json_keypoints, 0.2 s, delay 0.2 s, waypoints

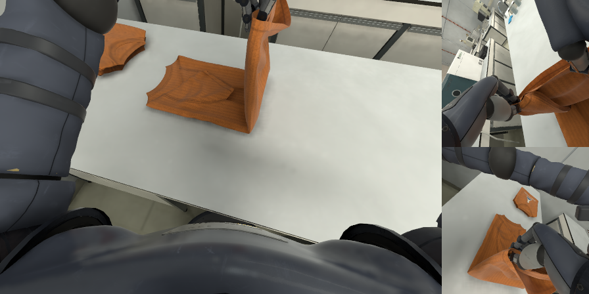R 453 -35 287, -1 -2 -100, 40 92 -2, 0, tips 15 38 125, 22 51 126, 3 50 125, -12 46 122, -28 48 109. L 635 -82 287, 26 -3 -97, 1 100 -3, 0, tips 13 -42 124, 21 -51 126, 5 -51 126, -13 -47 122, -28 -49 109. Base. Head 3 62. Camera 115 4 445, 47 3 -88, 5 -100 0
{"right": {"points": [453.2, -33.1, 407.1, 448.5, -44.4, 287.3, 456.5, -26.1, 286.9], "thumb": [14.7, 37.9, 125.1], "index": [21.9, 51.0, 125.9], "middle": [3.3, 49.6, 124.6], "ring": [-12.4, 46.5, 122.0], "little": [-27.6, 48.5, 109.1]}, "left": {"points": [604.4, -78.2, 403.1, 635.6, -71.6, 287.0, 635.3, -91.6, 287.5], "thumb": [13.1, -42.0, 124.3], "index": [21.2, -50.6, 125.7], "middle": [4.7, -51.4, 125.7], "ring": [-12.8, -46.9, 121.9], "little": [-28.0, -49.0, 109.1]}, "base": [0.0, 0.0, 0.000], "head": [0.054, 1.082]}

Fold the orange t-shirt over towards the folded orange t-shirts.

{"right": {"points": [462.6, 3.6, 391.5, 457.9, -6.5, 271.6, 465.9, 11.8, 271.4], "thumb": [20.3, 76.9, 104.4], "index": [19.1, 28.9, 115.3], "middle": [4.8, 40.4, 119.5], "ring": [-12.4, 46.4, 122.0], "little": [-27.5, 48.4, 109.1]}, "left": {"points": [615.6, -40.5, 387.8, 646.5, -32.8, 271.6, 646.7, -52.7, 272.1], "thumb": [20.2, -78.9, 103.6], "index": [19.2, -29.7, 115.1], "middle": [4.9, -40.9, 119.6], "ring": [-12.7, -46.8, 121.8], "little": [-27.7, -49.6, 109.5]}, "base": [0.0, 0.0, 0.001], "head": [0.057, 1.079]}
